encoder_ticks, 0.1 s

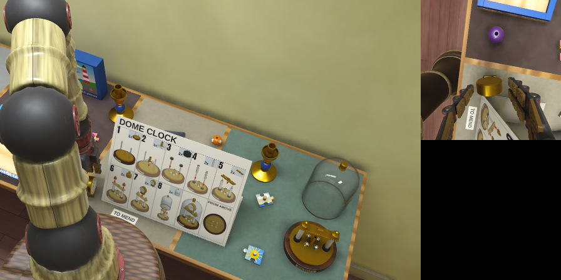R joints -21 21 52 99 -2 8 112, 410 146 70, -1 -1 -100, 100 1 -1, 76. Torso joints 388. Base. Camera -265 -241 1245, 61 3 -79, 15 -98 9
1808,2287,2639,3177,2025,2139,3326,76,388,0,0,2048

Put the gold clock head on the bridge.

1810,2308,2647,3165,2043,2118,3306,76,388,0,0,2048
